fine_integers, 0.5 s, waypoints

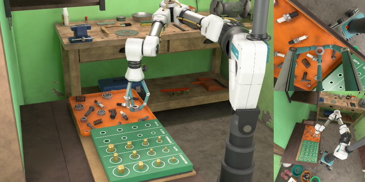R 453 -180 51, 0 0 -100, -42 91 0, 27, tips 0 -18 199, 18 10 199, -17 10 199. Base. Camera 401 1334 825, 3 -91 -41, -100 -3 -1
45290,-18021,5070,-6831,30640,6,2655,0,-1794,19887,1809,1032,19907,-1737,1040,19904,0,0,0

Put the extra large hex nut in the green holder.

48197,2843,9475,-6844,30673,-35,1188,0,-602,19514,84,46,19278,-23,31,19254,-3,-2,-2
